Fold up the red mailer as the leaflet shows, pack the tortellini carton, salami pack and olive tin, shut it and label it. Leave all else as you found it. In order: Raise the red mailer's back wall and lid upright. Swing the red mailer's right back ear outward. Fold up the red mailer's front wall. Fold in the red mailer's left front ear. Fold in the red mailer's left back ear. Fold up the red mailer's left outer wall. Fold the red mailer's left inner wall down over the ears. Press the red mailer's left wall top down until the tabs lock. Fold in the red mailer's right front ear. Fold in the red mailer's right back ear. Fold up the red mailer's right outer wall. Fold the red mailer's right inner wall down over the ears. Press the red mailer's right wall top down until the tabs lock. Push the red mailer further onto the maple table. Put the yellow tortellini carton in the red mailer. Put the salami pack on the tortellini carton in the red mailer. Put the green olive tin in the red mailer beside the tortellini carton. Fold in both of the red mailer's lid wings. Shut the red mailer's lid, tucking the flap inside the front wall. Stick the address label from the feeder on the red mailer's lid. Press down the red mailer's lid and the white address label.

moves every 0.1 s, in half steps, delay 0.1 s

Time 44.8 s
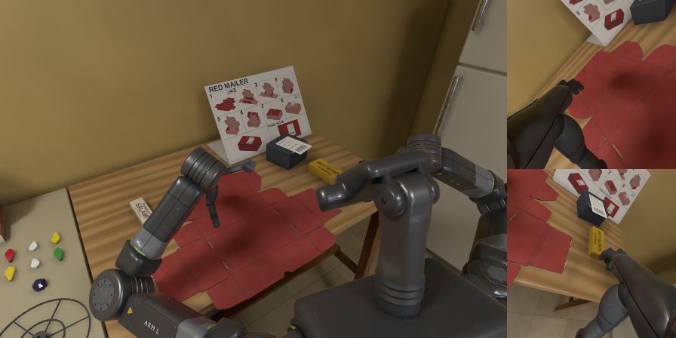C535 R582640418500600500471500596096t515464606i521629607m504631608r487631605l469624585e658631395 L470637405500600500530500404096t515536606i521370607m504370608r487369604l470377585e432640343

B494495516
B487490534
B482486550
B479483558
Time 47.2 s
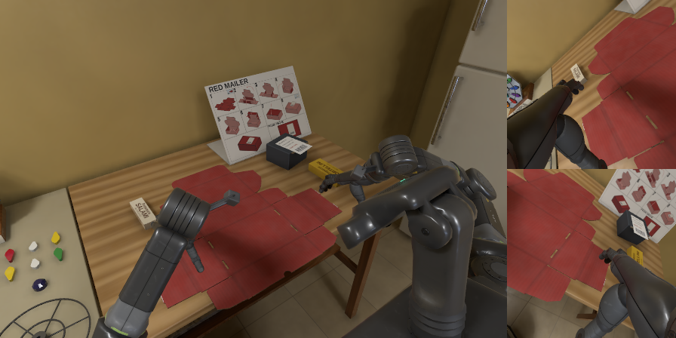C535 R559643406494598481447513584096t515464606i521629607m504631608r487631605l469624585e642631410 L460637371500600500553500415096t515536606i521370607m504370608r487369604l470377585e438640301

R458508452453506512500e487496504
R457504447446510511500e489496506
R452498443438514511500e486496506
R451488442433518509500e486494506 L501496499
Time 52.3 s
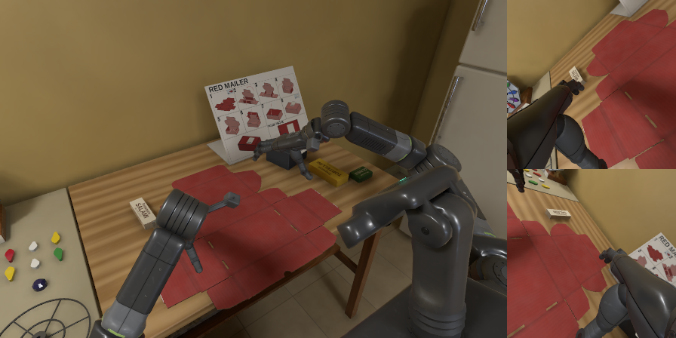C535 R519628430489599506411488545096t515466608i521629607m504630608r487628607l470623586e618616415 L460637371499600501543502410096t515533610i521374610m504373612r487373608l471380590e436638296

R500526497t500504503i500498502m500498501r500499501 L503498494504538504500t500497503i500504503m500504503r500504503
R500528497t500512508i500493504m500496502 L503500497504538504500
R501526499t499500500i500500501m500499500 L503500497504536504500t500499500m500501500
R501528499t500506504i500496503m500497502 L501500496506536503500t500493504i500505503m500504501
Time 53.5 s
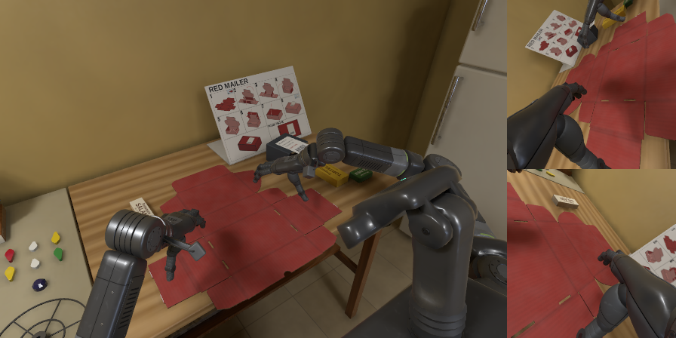C535 R518647430489599506411488545096t515467610i521626610m504627611r487627608l470622587e621624415 L460639370495599514461511409096t515527614i521378614m504378615r487377611l471382591e435643284

R503526500 L501524496506536506500
R501526499 L503554497504528504500
R501524499 L503576497501518501500
R501514499 L500554497
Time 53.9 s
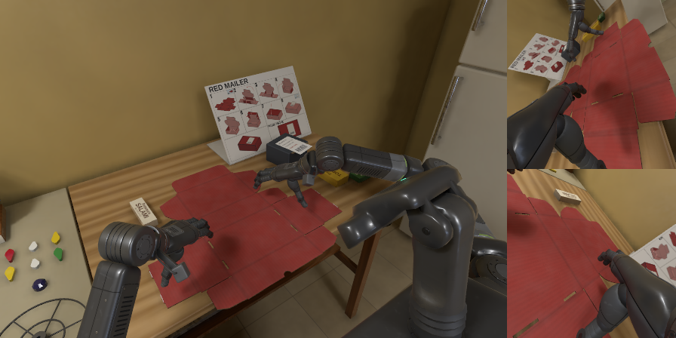C535 R518653430489599506411488545096t515467610i521626610m504627611r487627608l470622587e622627415 L460650369496598518443512419096t515529613i521378614m504377615r487377611l471382591e436649280

L501518499
hold
hold
L501498499
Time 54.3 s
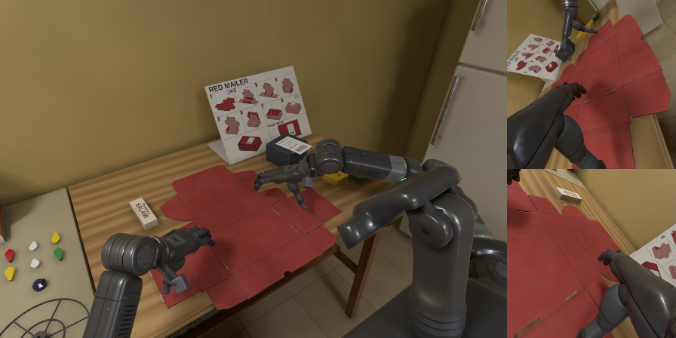C535 R519653430489599506411488545096t515467610i521626610m504627611r487627608l470622587e622627415 L460653369496598518442512419096t515529613i521378614m504377615r487377611l471382591e436651279

hold
hold
L501496499
hold
L501496499
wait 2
R503524497 L506524497500500503500
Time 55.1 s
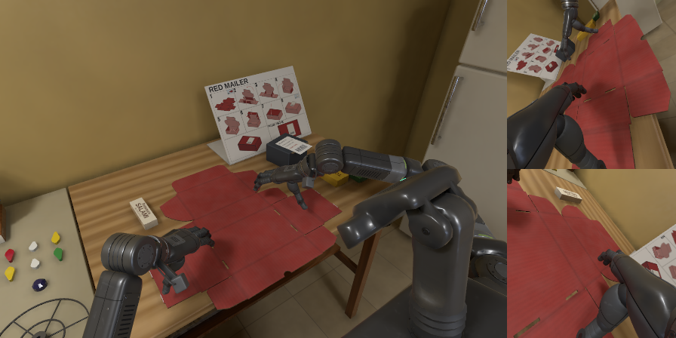C535 R518653430489599506411488545096t515467610i521626610m504627611r487627608l470622587e622627415 L460653369496598518442512419096t515529613i521378614m504377615r487377611l471382591e436650279

R503548497 L507548496
R504550499 L507548496
R506530497e508510500 L504530496
R516514485e517502497 L514514483
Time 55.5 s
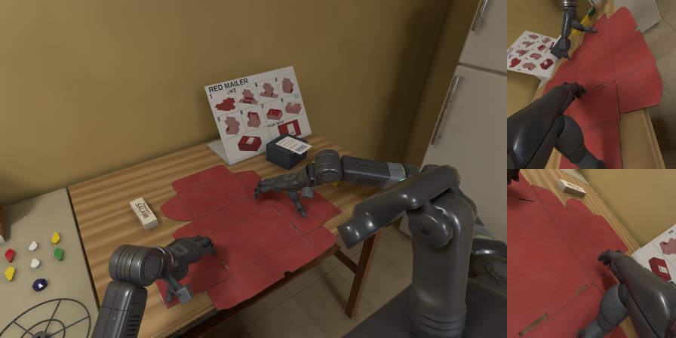C535 R519661429489599506411488545096t515466609i521626610m504627611r487627608l470622587e624631415 L461661368495598518442512419096t514529613i521378614m504377615r487377611l471382591e437654276

R530512471t500501500e528504495 L524512473t502500500
R537512463500502503500e540506492 L530510468500502497500t506500500
R537510463500502503500t499502501 L533508465t509500500
R538510462 L534506463501502496500t511500500
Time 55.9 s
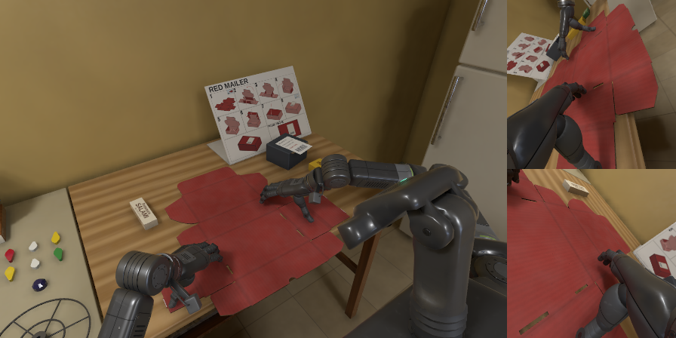C535 R525662423490599505412489546096t516466609i521626610m504627611r487627608l470622587e629630414 L466661363494598517441510420096t508529612i521378614m504377615r487377611l471382591e437653271

R540510463503502503500 L533506465t512500501
R541510462 L533506465t513501500
R538510465 L531506466501500496500t513501500
R526510478 L521508476t513500500
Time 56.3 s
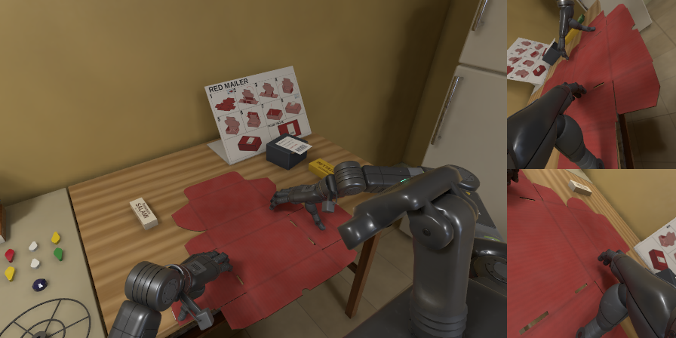C535 R532662415490599505412489547096t516467609i521626610m504627611r487627608l470622587e635630412 L473661356494598517440510421096t513530612i521378614m504377615r487377611l471382591e437652266

Rt499501501 Lt511499500
Rt498501501 Lt510499500
Lt510500500
R504504499501500504500t499503503i500499502m500498502r500497502l500499501 L503506497t510501499
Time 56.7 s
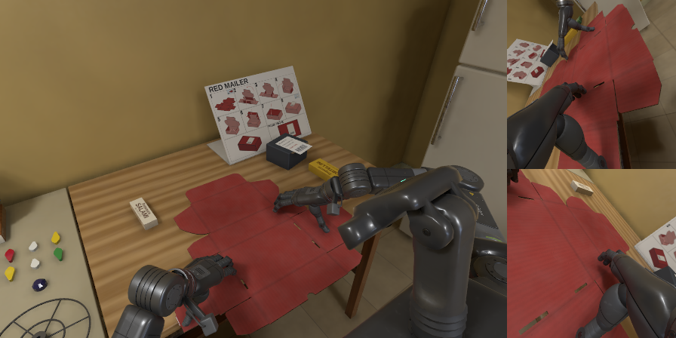C535 R533662414491599505412490547096t516467610i521626610m504627611r487627608l470622587e636630412 L473661355494598516439509421096t515530612i521378614m504377615r487377611l472382591e437651265

R503470503501502504500t499509506i500493506m500492506r500491507l501494506 Lt509503498
R496434513501504504500t499512508i500488509m500489509r500488509l502491509 Lt508503498
R477422534500514503500i500487509m500488508r500488508l501492508 Lt505502499
R460438556497526497500i500487508m500488508r500488507l501490508e441460514 Lt503502499
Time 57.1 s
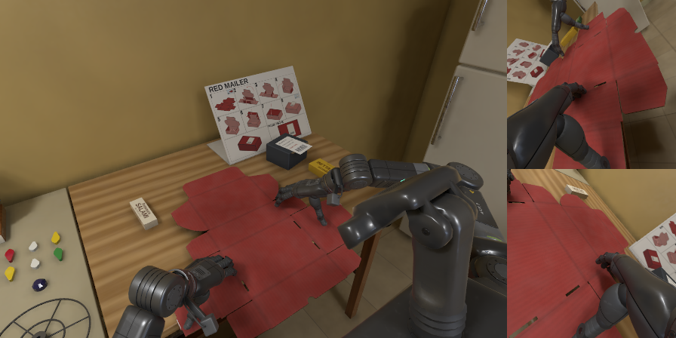C535 R531651418490599505415489552096t515478617i521615619m504616620r487615617l472614595e632626413 L474662355495598517440510421096t520533609i521378614m504377615r487377611l472382591e437652264

R451460570494532494500t500503502i500487507m500488506r500488505l500489508 Lt502502499
R450470575494534494500t500503502i500487504m500488503r500489503l500490506 Lt501502499
R450474577494534494500t500506503i500488502m500488501r500490501l500491506 Lt500501499
R450472577494534494500t500507504m500488500r500489500l500493504 Lt499501499
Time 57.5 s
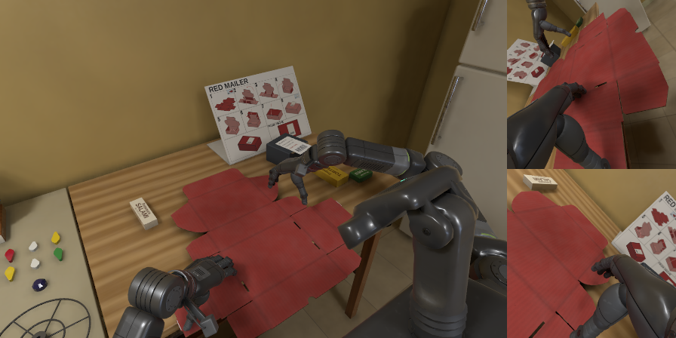C535 R521644434496600501430496571096t515483620i521598625m504601625r488601621l472601604e616620415 L474662355495598517440511421096t520535608i521378614m504377615r487377611l472382591e437651264

R450474575494534494500t500509504i500495500m500494500r500494500l500496502 L500506497
R450476575494534494500t500511503i500496500m500496500r500495500l501497501 L500510497t497500499
R451478576493534493500t500511501m500498500l501496502e401466482 L500514497t496500500
R451482573493532493500t500506500 L499514499t496498501i500501500
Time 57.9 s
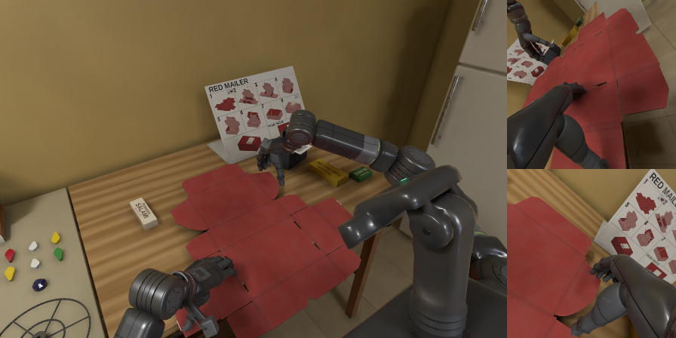C535 R510640450500600495450504586082t515496625i521593625m504593625r488593621l473594607e596614414 L474663355495598517440511421096t518536607i521378614m504377614r487377611l472382591e437652263

R460502559492526491500t500504500 L499518499t497491506i500506502m500503501
R473528541489518491500i500499500m500499500 L499520499t498482511i500511504m500507502
R487550521487510493500t500508501i500496500m500498500 Lt499473515i500515506m500510504
R496556507486504494500t500501500i500499500m500499500 L499522501t500471515i500515506m501511504
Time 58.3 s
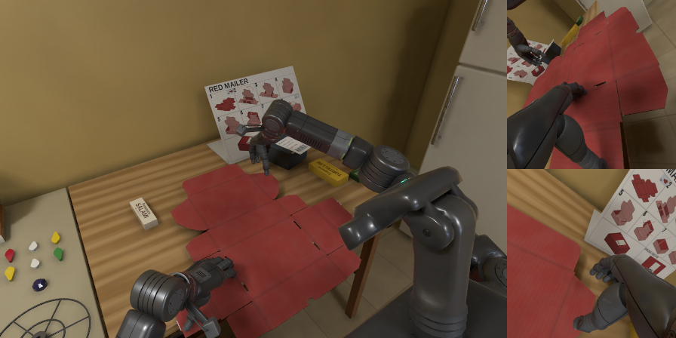C535 R504644459505599486463515592076t515501625i521591625m504592625r488593621l473594607e579613408 L474663354494598517441510420096t516533609i521383616m503377614r487377611l472382591e437652263

R499536501t500501500i500501500m500501500 Lt500471514
R500512500m500501500 Lt500474513i500511504
L500526506t500478511i500508503m500506502
Lt499482509i500506502m500504502
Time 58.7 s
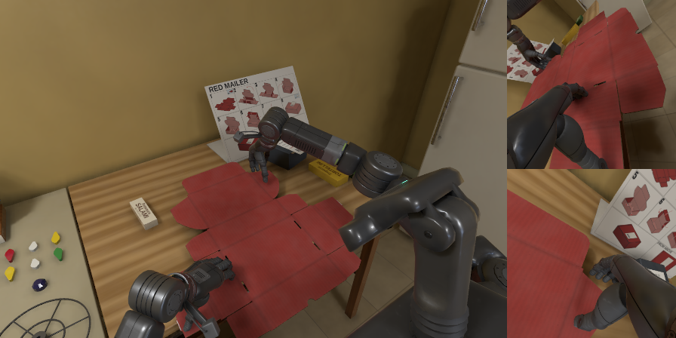C535 R504649458506598482463519591076t515502625i521592625m504592625r488593621l473594607e578615408 L474662353494598517441510420096t517531612i521385617m504380615r487377611l472382591e437651263

Lt499485507i500503501m500503501
Lt498488506i500501501m500502501
R500498506 Lt498491505i500500501m500501501
R500500508 Lt498494503i500499500m500501501
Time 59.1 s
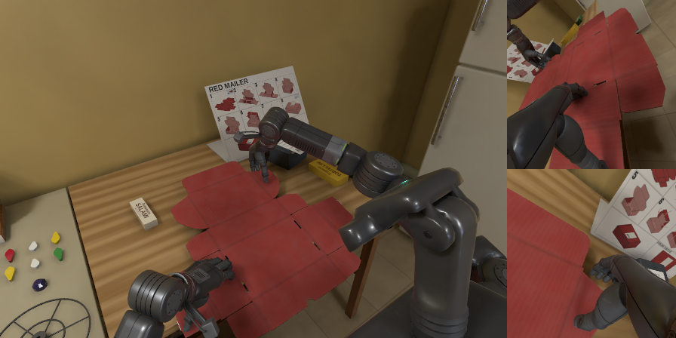C535 R504649459506598483463519591076t515502625i521592625m504592625r488593621l473594607e578615408 L473662353493598517441510420096t517530613i521383616m504379614r487377611l472382591e437651263

Lt498496502i500498499m500500501
Lt498497501
Lt498498500i500497498
Lt498499500m500499501
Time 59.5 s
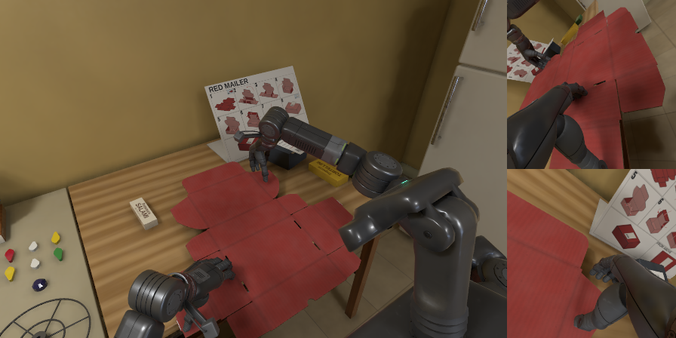C535 R504649459506598483463519591076t515502625i521592625m504592625r488593621l473594607e577615408 L473662353493598516441509420096t517530612i521381615m504379614r487377611l472382591e437651263

R501504499499498499500
R501510493 Lt499497501m500500501
R503514486497498500500 Lt499491505i500503501m500502501
R503514483496498499500 Lt499485509i500506503m500503502
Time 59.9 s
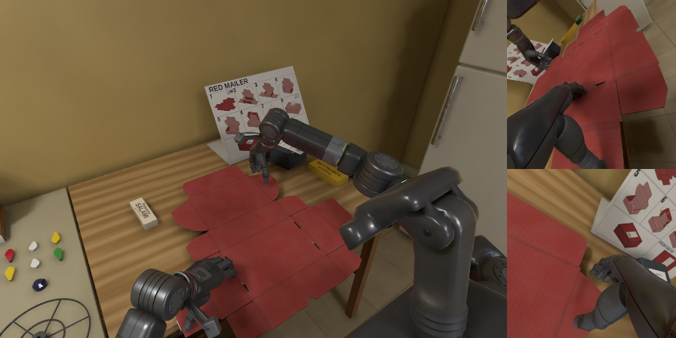C535 R505651458507598482462520591076t515502625i521592625m504592625r488593621l473594607e579617409 L474663354494598516441509420096t517535608i521380614m504378614r487377611l472382591e437652264

R506510483 Lt499478513i499509505m500506503
R507504482497500497500 Lt499476513i499510504
R509490486496500499500 Li500509504
R506472492493500499500 Lt499481510i500507503m500506503
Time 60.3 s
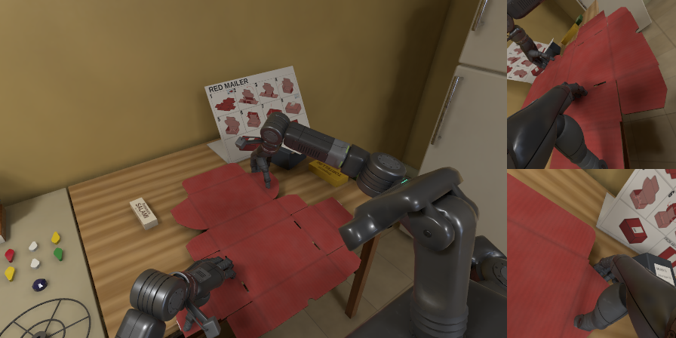C535 R506651454508597479462522590077t515502625i521594625m504592625r488593621l473594607e581617410 L474662354494598517441510420096t517532611i521383616m504377614r487377611l472382591e437652263

R506458492492500497500 Lt499484508i500505502
R504452490490500496500 Lt498486507i500504501m500505502
R509448489493498496500i500496501 Lt498488506i500503501m500505502
R511444483494498497500e500462489 Lt498491505i500502501m499505503
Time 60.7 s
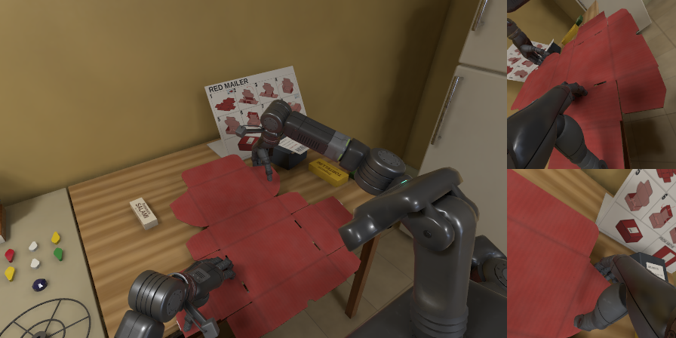C535 R508641452511596474463528588078t515502625i520596625m504592625r488593621l473594607e578612408 L473662353494598517441510420096t518530613i521382615m505375613r487377611l472382591e437651263

R517438477496496499500i501494501 Lt498493504i500501501m499505503
R521436473496492499500i501492501 Lt498494503
R526440469499488499500i501491501
R530436462500482500500i501491501
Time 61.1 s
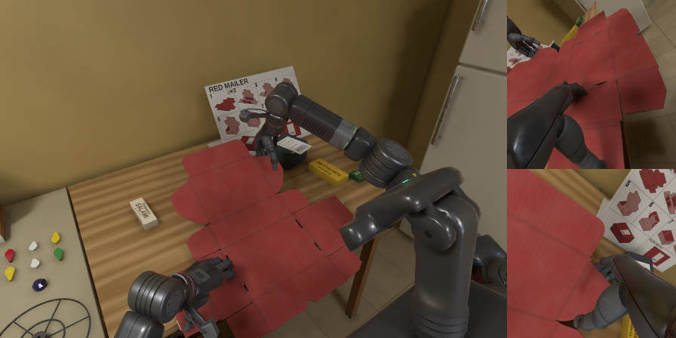C535 R512628447512595473459530586077t515502625i521595625m504592625r488593621l473594607e581604407 L474662353494598518440511421096t518531612i521382616m505375613r487377611l472382591e437651262

R537440455504476501500 Lt498494503i499500500
R544446448508470506500i501491502 Lt498495502
R540458455510474507500 Lt498496502
R521482479506486503500 Lm499505503
